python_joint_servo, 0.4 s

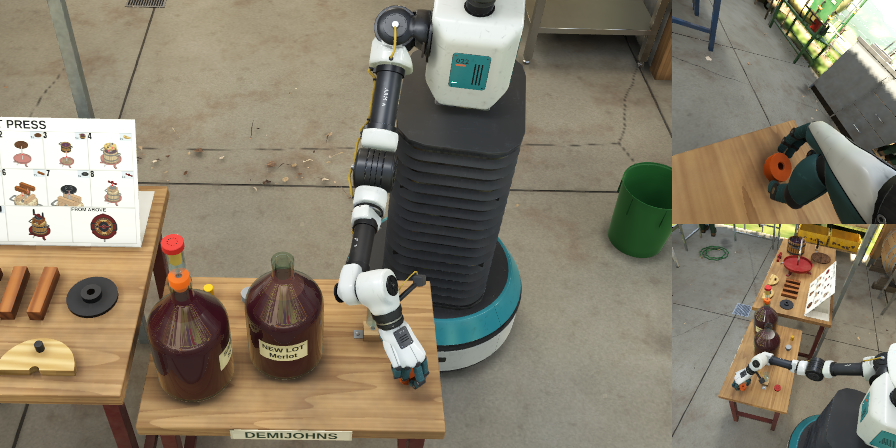R joints 55 0 33 -148 55 122, 674 -48 37, -1 0 -100, 70 71 0, 42, tips 15 18 124, 24 76 125, 6 75 125, -10 40 67, -21 39 60. Torso joints 203. Base. Camera 1652 -68 1483, -69 -11 -72, -17 98 2
arm.servo_j([0.965, 0.005, 0.584, -2.590, 0.968, 2.123])
arm.gripper.move(0.042)
arm.move_thumb(0.015, 0.018, 0.124)
arm.move_index(0.024, 0.076, 0.125)
arm.move_middle(0.006, 0.075, 0.125)
arm.move_ring(-0.010, 0.040, 0.067)
arm.move_little(-0.021, 0.039, 0.060)
torso.move(0.203)
base.move(0.000, 0.000, 0.000)

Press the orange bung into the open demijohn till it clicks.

arm.servo_j([0.963, 0.004, 0.584, -2.589, 0.965, 2.122])
arm.gripper.move(0.034)
arm.move_thumb(0.015, 0.023, 0.124)
arm.move_index(0.024, 0.070, 0.125)
arm.move_middle(0.006, 0.069, 0.125)
